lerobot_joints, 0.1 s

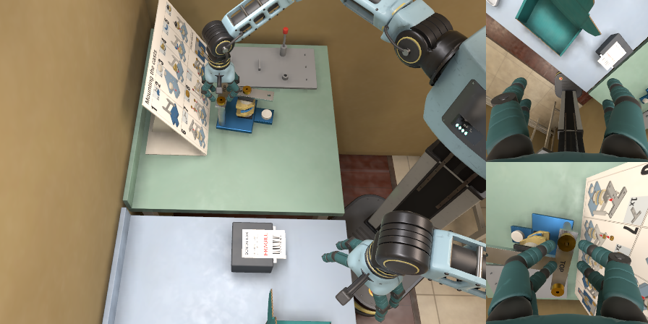R joints 3 97 -30 81 -78 64 -156, 358 -603 149, 0 0 -100, 79 -61 0, 32, tips 19 -24 131, 19 24 131, -19 24 131, -19 -24 131. L joints 109 13 -94 70 -73 96 -33, 519 32 386, 0 0 -100, 0 -100 0, 112, tips 19 66 131, 19 -66 131, -19 -66 131, -19 66 131. Torso joints 852. Camera 799 17 1139, -31 -35 -88, -78 63 2
{"right_j1.pos": 2.5, "right_j2.pos": 96.6, "right_j3.pos": -30.1, "right_j4.pos": 81.1, "right_j5.pos": -78.2, "right_j6.pos": 64.2, "right_j7.pos": -155.8, "right_grip.pos": 28, "right_thumb_x.pos": 18.6, "right_thumb_y.pos": -23.9, "right_thumb_z.pos": 130.8, "right_index_x.pos": 18.6, "right_index_y.pos": 24.0, "right_index_z.pos": 130.9, "right_middle_x.pos": -18.6, "right_middle_y.pos": 23.5, "right_middle_z.pos": 131.2, "right_ring_x.pos": -18.6, "right_ring_y.pos": -23.7, "right_ring_z.pos": 131.1, "left_j1.pos": 108.5, "left_j2.pos": 13.4, "left_j3.pos": -93.9, "left_j4.pos": 70.0, "left_j5.pos": -73.2, "left_j6.pos": 96.5, "left_j7.pos": -33.0, "left_grip.pos": 100, "left_thumb_x.pos": 18.6, "left_thumb_y.pos": 66.1, "left_thumb_z.pos": 131.0, "left_index_x.pos": 18.6, "left_index_y.pos": -66.1, "left_index_z.pos": 131.0, "left_middle_x.pos": -18.6, "left_middle_y.pos": -66.1, "left_middle_z.pos": 131.0, "left_ring_x.pos": -18.6, "left_ring_y.pos": 66.1, "left_ring_z.pos": 131.0, "t1.pos": 851.8}

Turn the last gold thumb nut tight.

{"right_j1.pos": 2.3, "right_j2.pos": 96.3, "right_j3.pos": -30.1, "right_j4.pos": 81.1, "right_j5.pos": -78.6, "right_j6.pos": 63.8, "right_j7.pos": -155.7, "right_grip.pos": 28, "right_thumb_x.pos": 18.7, "right_thumb_y.pos": -23.7, "right_thumb_z.pos": 130.8, "right_index_x.pos": 18.6, "right_index_y.pos": 24.3, "right_index_z.pos": 130.8, "right_middle_x.pos": -18.6, "right_middle_y.pos": 23.7, "right_middle_z.pos": 130.5, "right_ring_x.pos": -18.6, "right_ring_y.pos": -23.7, "right_ring_z.pos": 131.2, "left_j1.pos": 108.5, "left_j2.pos": 13.5, "left_j3.pos": -93.9, "left_j4.pos": 70.1, "left_j5.pos": -73.2, "left_j6.pos": 96.4, "left_j7.pos": -33.0, "left_grip.pos": 100, "left_thumb_x.pos": 18.6, "left_thumb_y.pos": 66.1, "left_thumb_z.pos": 131.0, "left_index_x.pos": 18.6, "left_index_y.pos": -66.1, "left_index_z.pos": 131.0, "left_middle_x.pos": -18.6, "left_middle_y.pos": -66.1, "left_middle_z.pos": 131.0, "left_ring_x.pos": -18.6, "left_ring_y.pos": 66.1, "left_ring_z.pos": 131.0, "t1.pos": 851.8}
